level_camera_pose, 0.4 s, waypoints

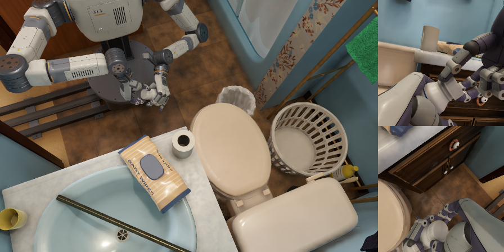R -108 1060 527, 65 71 25, -50 66 -57, 35, tips 15 21 124, 24 71 125, 7 71 125, -10 43 56, -22 42 51. L -94 1120 504, -53 53 -67, -56 38 74, 18, tips 18 -4 126, 21 -45 118, 5 -31 95, -8 -25 92, -41 -67 113. Base. Camera 1826, 7 94 35, 100 -7 0
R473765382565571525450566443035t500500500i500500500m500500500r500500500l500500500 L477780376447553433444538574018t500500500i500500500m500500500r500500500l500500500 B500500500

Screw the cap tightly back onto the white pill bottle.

R474766382566571526450567445020t503537487i497480494m500485495l501499501 L477780376447553433444538574003t499491501i499505498m500504491r501504493l499499500
